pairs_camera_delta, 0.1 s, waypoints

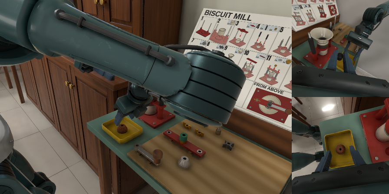R -72 73 718, -36 59 72, 73 -30 61, 53. L -126 -79 753, 81 58 -13, -42 41 -81, 17. Base. Camera 466, 3 -88 -47

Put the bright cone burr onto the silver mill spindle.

R: position x=+101 y=+13 z=-83 rotation rx=-0.3 ry=+0.2 rz=+0.3 grip=+3 | L: position x=+1 y=-1 z=+0 rotation rx=-0.1 ry=+0.1 rz=+0.2 grip=-17 | base forward=+0 left=+0 turn_left=+0.0
